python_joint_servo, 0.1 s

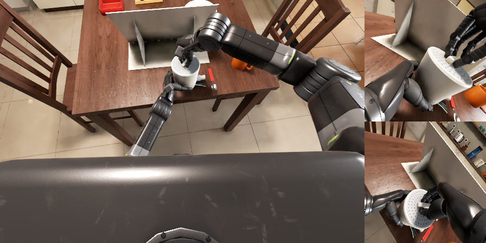R joints 61 28 -72 96 45 -63 33, 505 -26 153, 0 1 -100, 83 56 0, 16, tips 16 33 125, 21 60 126, 4 69 125, -12 71 122, -28 58 110. L joints 2 -4 -23 83 -28 -14 104, 505 -21 44, 52 -77 -36, -83 -56 0, 96, tips 3 8 122, 22 -105 123, 5 -103 124, -13 -120 113, -28 -116 93. Torso joints 350. Base. Camera 51 -2 656, 37 -1 -93, -3 -100 0
right.servo_j([1.057, 0.483, -1.253, 1.682, 0.790, -1.108, 0.575])
right.gripper.move(0.016)
right.move_thumb(0.016, 0.033, 0.125)
right.move_index(0.021, 0.060, 0.126)
right.move_middle(0.004, 0.069, 0.125)
right.move_ring(-0.012, 0.071, 0.122)
right.move_little(-0.028, 0.058, 0.110)
left.servo_j([0.033, -0.062, -0.400, 1.446, -0.494, -0.238, 1.810])
left.gripper.move(0.096)
left.move_thumb(0.003, 0.008, 0.122)
left.move_index(0.022, -0.105, 0.123)
left.move_middle(0.005, -0.103, 0.124)
left.move_ring(-0.013, -0.120, 0.113)
left.move_little(-0.028, -0.116, 0.093)
torso.move(0.350)
base.move(0.000, 0.000, 0.000)

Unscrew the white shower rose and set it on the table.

right.servo_j([1.067, 0.495, -1.261, 1.659, 0.862, -1.058, 0.451])
right.gripper.move(0.000)
right.move_thumb(0.018, 0.059, 0.113)
right.move_index(0.020, 0.044, 0.120)
right.move_middle(0.004, 0.062, 0.123)
right.move_ring(-0.012, 0.067, 0.121)
right.move_little(-0.028, 0.060, 0.110)
left.servo_j([0.032, -0.064, -0.398, 1.443, -0.495, -0.236, 1.811])
left.gripper.move(0.082)
left.move_thumb(0.006, -0.026, 0.123)
left.move_index(0.021, -0.083, 0.125)
left.move_middle(0.004, -0.088, 0.125)
left.move_little(-0.028, -0.117, 0.093)
